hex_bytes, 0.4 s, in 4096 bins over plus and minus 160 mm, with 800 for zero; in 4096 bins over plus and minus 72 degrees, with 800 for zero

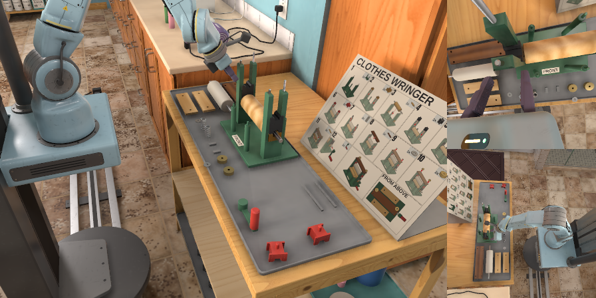R 33 456 1001, 53 83 18, 35 -2 -94, 50. Base. Camera 644, 0 58 81, 100 -1 0

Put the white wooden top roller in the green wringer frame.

7E972178A8317AF76822F800800800
